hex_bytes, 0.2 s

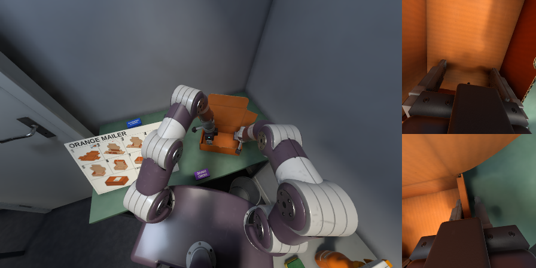R 251 714 479, 17 87 47, 98 -8 -21, 25. L 72 723 468, 19 98 -3, -17 0 -98, 93. Base. Head 12 54. Camera 1520, 0 81 58, 100 0 0

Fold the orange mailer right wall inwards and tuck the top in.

8277FF7CA8018027F4AC38017FC803800800800003800800800800800
